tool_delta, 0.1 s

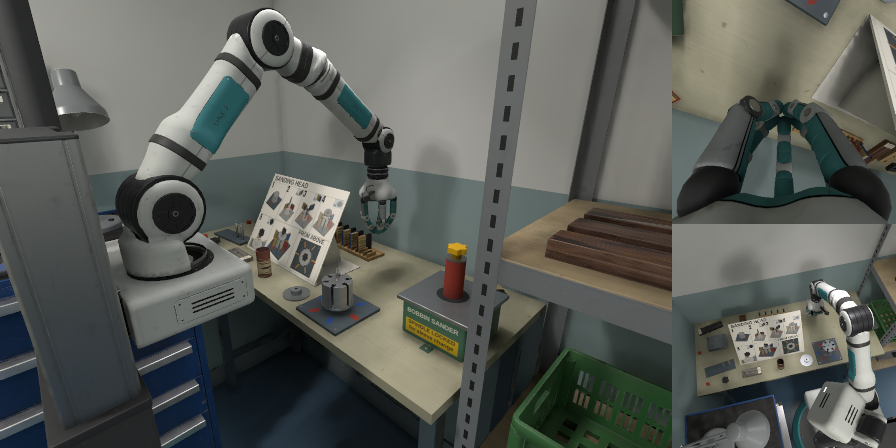R 112 356 987, 0 100 0, -21 0 98, 10, tips 0 -14 147, 9 -3 147, 9 12 147, -6 9 149, -13 -4 147. Base. Camera 526, -1 33 95, 100 2 0

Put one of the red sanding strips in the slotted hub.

R491494500501499497504t500499499i505498500m500500499r497503498l499500499 B500500500
